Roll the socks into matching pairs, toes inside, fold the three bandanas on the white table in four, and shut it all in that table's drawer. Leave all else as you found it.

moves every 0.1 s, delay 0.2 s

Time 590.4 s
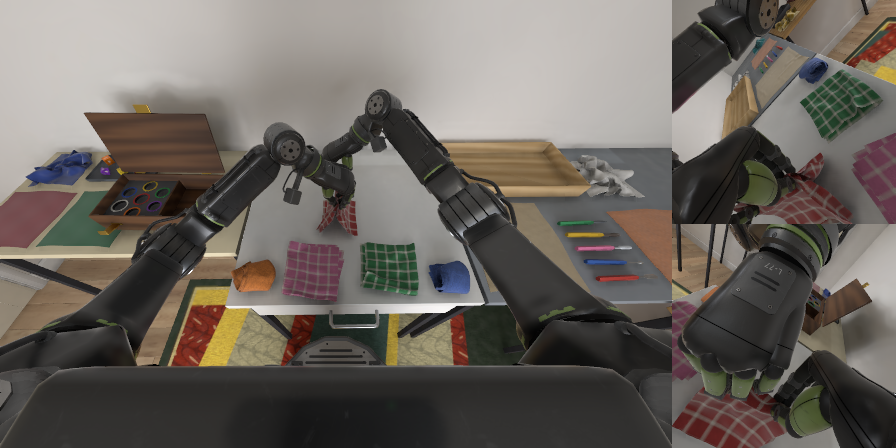C555 R502611369500600493400500499000t515534624i519549625m504548625r487547621l472549609e563578313 L505611348500599516400500499000t514461625i522447626m504450627r487452622l472451609e426592301 E500555

R526485498 L524485498
R528490498 L526490497
R530493498e520493498 L529493497
R531494498 L530494498
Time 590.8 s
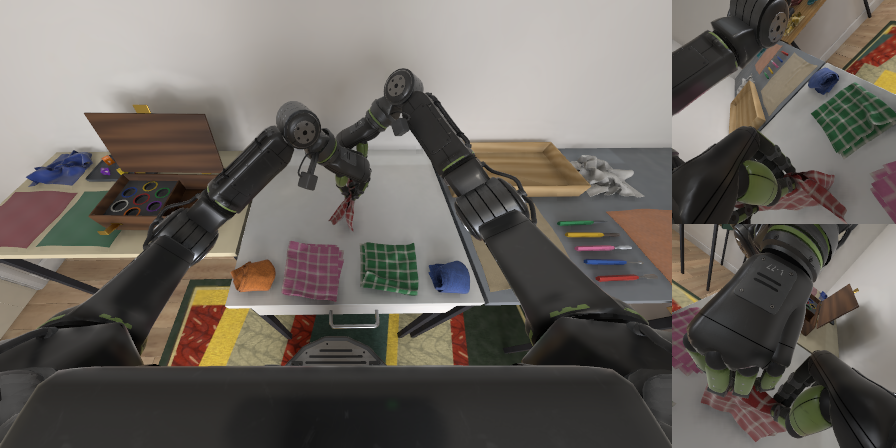C555 R512602369500600493400500499000t515534624i519549625m504548625r487547621l472549609e570575313 L513603348499599515400500499000t514461625i522447626m504450627r487452622l472451609e433588306 E500555

R531495498 L530496499
R529498499 L528498498
R526499499 L525499499
R523501499 L521501499
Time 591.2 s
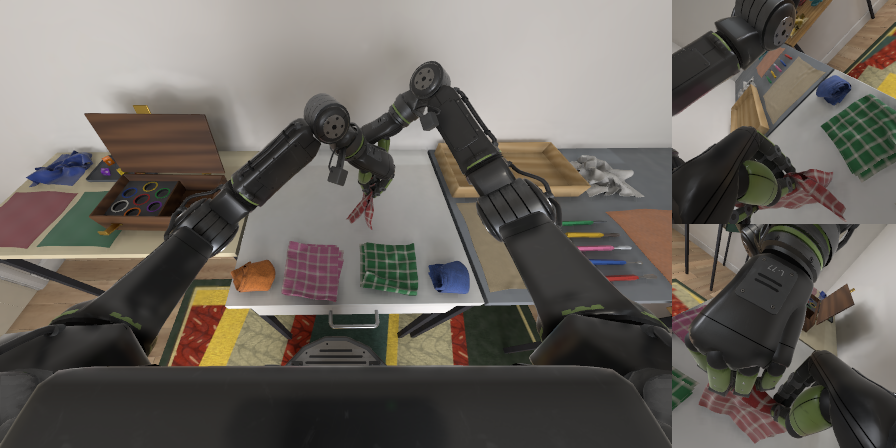C555 R524600369500600493400500499000t515534624i519549625m504548625r487547621l472549609e579574311 L526600347499599515400499499000t514461625i522447626m504450627r487452622l472451609e443585309 E500555

R521502499 L519502499
R518503499 L517502499e511492503
R517503499 L516503499e506487505
R513503499 L513504499e504487505
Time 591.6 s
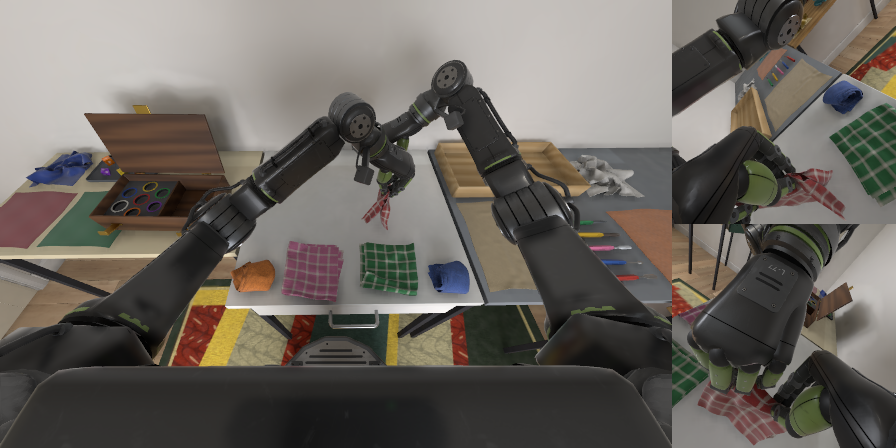C555 R535600369500600493400500499000t515534624i519549625m504548625r487547621l472549609e584574309 L536600347499599515400499499000t514461625i522447626m504450627r487452622l472451609e452582310 E500555

R507502499 L507502499e502492503
hold
hold
hold
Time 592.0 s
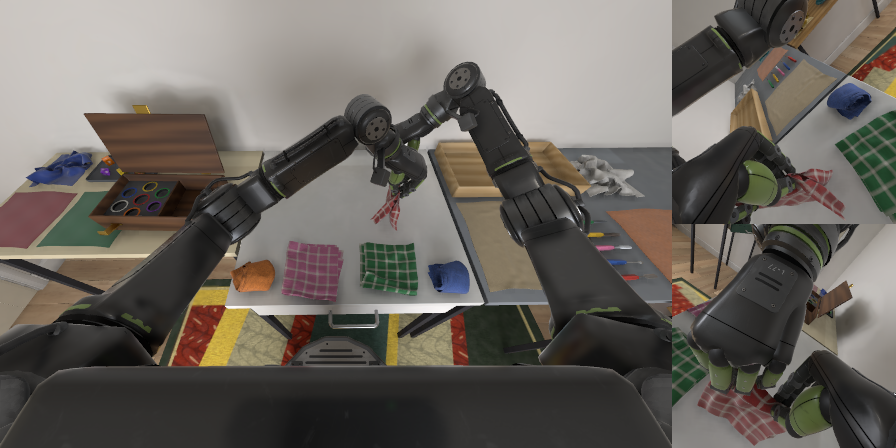C555 R541600369500600493400500499000t515534624i519549625m504548625r487547621l472549609e586574308 L541601348499599516400499499000t514461625i522447626m504450627r487452622l472451609e454578312 E500555

hold
hold
hold
R499500499
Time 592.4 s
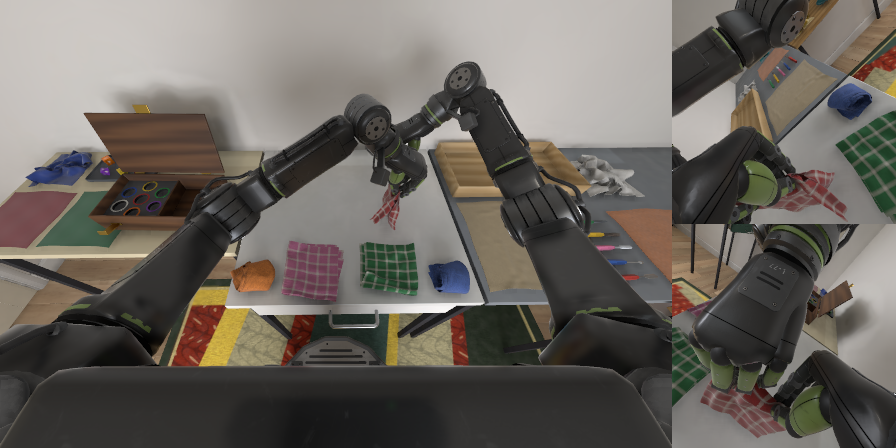C555 R541600369500600493400500499000t515534624i519549625m504548625r487547621l472549609e587574308 L541600348499599516400500499000t514461625i522447626m504450627r487452622l472451609e454578312 E500555

hold
hold
hold
R498501499500500496500 L498501498501500496500
